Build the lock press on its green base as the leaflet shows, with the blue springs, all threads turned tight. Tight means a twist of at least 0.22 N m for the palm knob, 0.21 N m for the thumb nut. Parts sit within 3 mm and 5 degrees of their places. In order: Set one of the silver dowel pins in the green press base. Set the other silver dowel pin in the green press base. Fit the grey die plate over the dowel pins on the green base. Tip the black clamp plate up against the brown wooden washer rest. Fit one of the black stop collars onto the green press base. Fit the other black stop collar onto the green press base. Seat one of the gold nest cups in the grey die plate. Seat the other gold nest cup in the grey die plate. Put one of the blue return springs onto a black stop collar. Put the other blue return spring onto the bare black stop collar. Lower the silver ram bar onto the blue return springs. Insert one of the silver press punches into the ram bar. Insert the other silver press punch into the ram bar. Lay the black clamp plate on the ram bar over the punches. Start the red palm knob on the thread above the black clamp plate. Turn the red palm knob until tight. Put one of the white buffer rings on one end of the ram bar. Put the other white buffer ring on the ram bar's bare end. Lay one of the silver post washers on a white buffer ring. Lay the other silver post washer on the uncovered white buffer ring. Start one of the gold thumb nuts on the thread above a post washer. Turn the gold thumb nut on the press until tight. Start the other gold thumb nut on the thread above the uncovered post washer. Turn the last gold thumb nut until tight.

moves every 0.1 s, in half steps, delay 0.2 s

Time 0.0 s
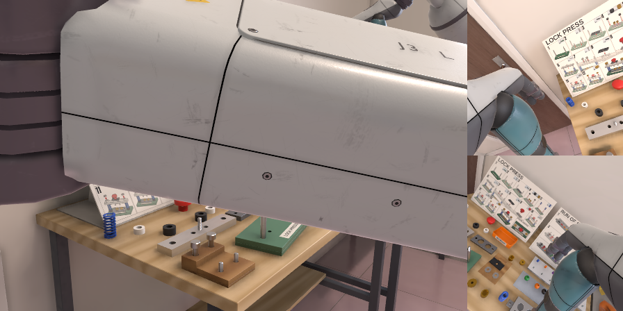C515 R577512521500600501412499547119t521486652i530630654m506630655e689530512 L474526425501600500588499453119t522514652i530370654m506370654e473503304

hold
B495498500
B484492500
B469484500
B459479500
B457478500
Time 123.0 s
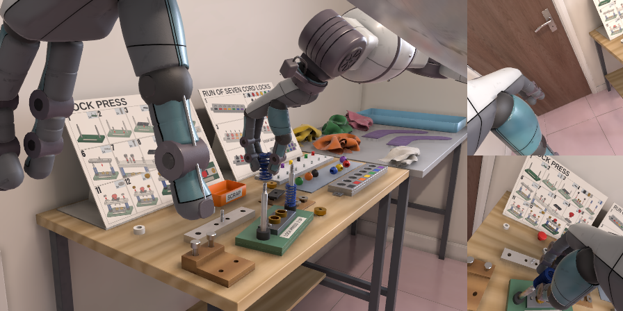C515 R516555448499600500435500576015t521541653i534576654m509577654e615502509 L478524318500600500588500453119t522514652i530370654m506370654e543520211

R498516501502498504500
R500522500502498504500
R500526500
R500526500
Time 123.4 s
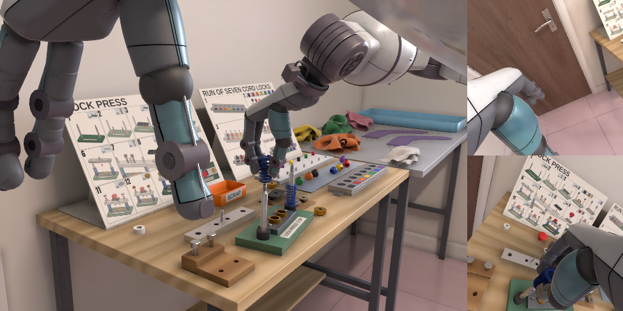C515 R516558448498600501434498575015t521541653i534576654m509577654e616504510 L478524318500600500588500453119t522514652i530370654m506370654e543520211

R500528500
R500528500
R501532502e498512501
R500546500e499514503
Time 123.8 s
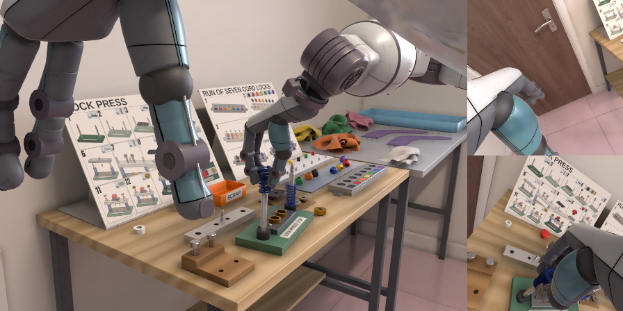C515 R516563448497600501434498575015t521541653i534576654m509577654e615507510 L478524318500600500588500453119t522514652i530370654m506370654e543520211

R500560500e496522502
R500566500
R500564500
R500548500
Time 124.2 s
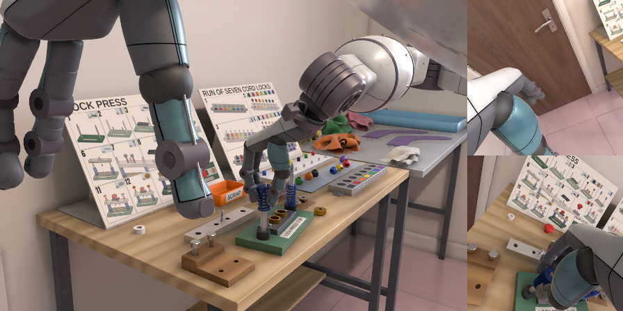C515 R516574448497600501434498575015t521541653i534576654m509577654e614511510 L478523318500600500588500453119t522514652i530370654m506370654e543520211

R500530500
R500512500t501509498
hold
Rm500496499
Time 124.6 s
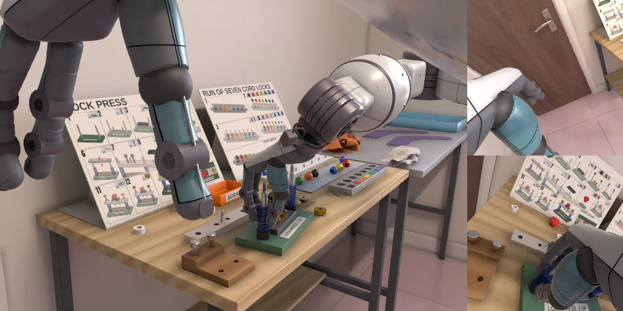C515 R516582448498600501434498575015t521541653i534576654m509577654e614515511 L478524318500600500588500453119t522514652i530370654m506370654e543520211

R500502500
hold
hold
Rt501504499i499497499m500498499
Rt500499500i500499500m500499500
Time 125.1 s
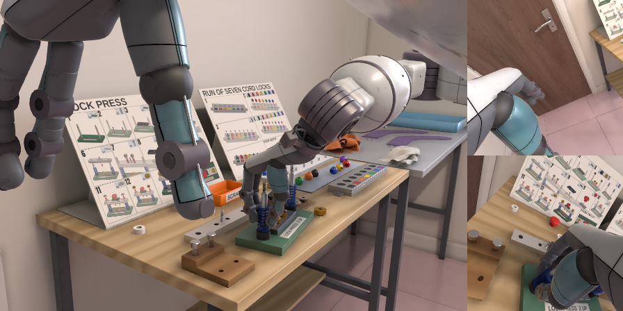C515 R516582448497600501434498575016t521540653i534576654m509577654e614516511 L479524318500600500588500453119t522514652i530370654m506370654e543520211

Ri500501500m500501500
hold
Rt500499500i500502500m500502500
R500498500m500502500
R500484500t500495500i500505500m500506500
R500466500t500494500i500505500e501478497
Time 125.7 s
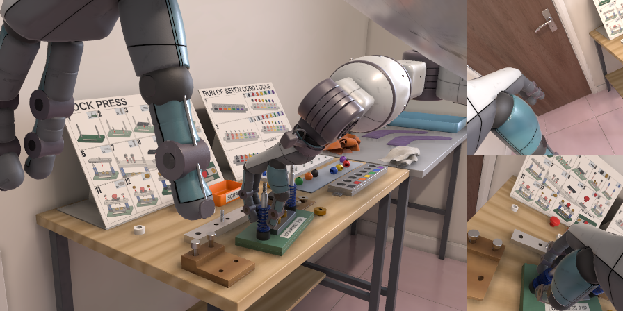C515 R516582448497600501434498575019t521539653i534578654m509578654e614516511 L478524318500600500588500453119t522514652i530370654m506370654e543520211

R501456502m500503500e503470497
R502454506t500498500i500501500
R505468522500496500500t500497500i500503500m500503500
R507482543500494500500t501493500i499506500m500506500
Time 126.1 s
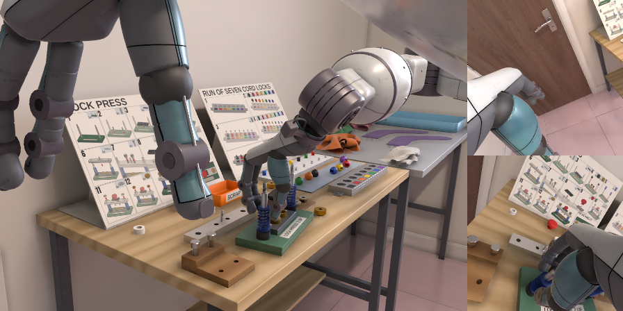C515 R516576448497600501434498575029t521533653i534583654m509584654e614512511 L478524318500600500588500453119t522514652i530370654m506370654e543520211

R506494565499490498500t501490500i499509500m500509500
R501498580499488498500i500507500e567508526
R485504576499488498500t500496500e552506519
R466512562500488500500e523508508
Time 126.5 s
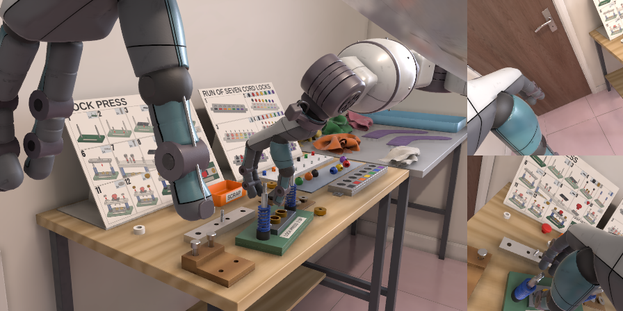C515 R517572456498600501431498573042t522527653i533589654m509589654e622512514 L478524318500600500588500453119t522514652i530370654m506370654e543520211

R442524542500486500500e490512498
R426534530500486500500e471516493
R426546516500486500500e458520488
R437550505500488500500
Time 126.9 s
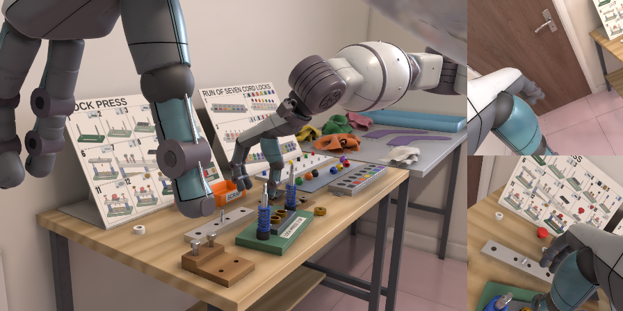C515 R511574469499600501425499566050t522523653i534593654m509593654e628513516 L479523318500600500588500453119t522514652i530370654m506370654e543520211

R461546499498490501500
R481538497499494503500
R495524498
hold
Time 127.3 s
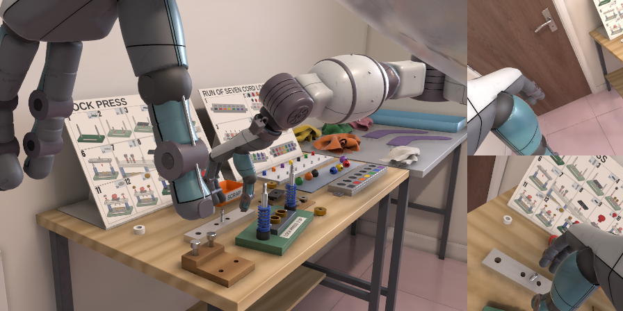C515 R498584472500600500419501559050t522523653i534593654m509593654e620519513 L478524318500600500588500453119t522514652i530370654m506370654e543520211

hold
hold
R488510497
R477522497
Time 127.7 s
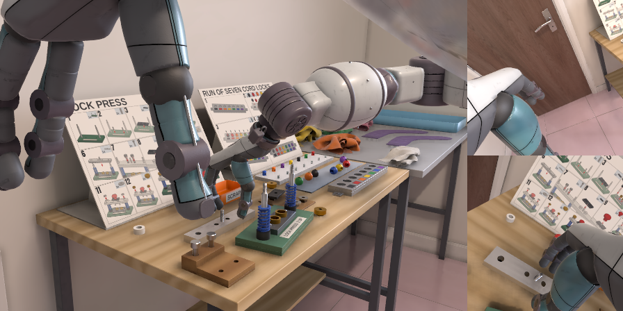C515 R498586472499600500419499558050t522523653i534593654m509593654e620519513 L478524318500600500588500453119t522514652i530370654m506370654e543520211

R479534496
R488534498t500503500i500499500m500498500e487510495
R497526499t500506500i500495500m500495500
R501516502t500509500i500492500m500492500
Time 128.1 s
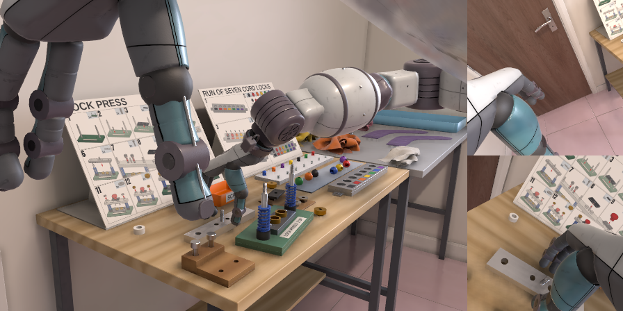C515 R494591471499600500419500558050t522523653i534593654m509593654e617522512 L478524318500600500588500453119t522514652i530370654m506370654e543520211

Rt500510500i500490500m500490500
R500504500t500501500i499500500m500499500
Rt500510497i499498499m500497498
Rt501520495i499493498m499493497
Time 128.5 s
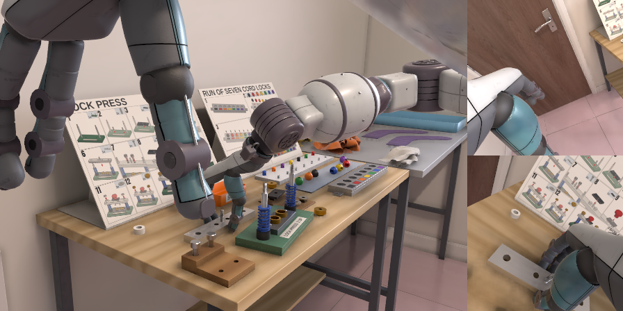C515 R494594471499600500419499558036t522529654i534586655m509586655e616523512 L479523318500600500588500453119t522514652i530370654m506370654e543520211

Rt502524493i499490497m499490496
hold
Rt502524493i499488497m500488496
Rt502524494
R498498501
R500484500500498500500
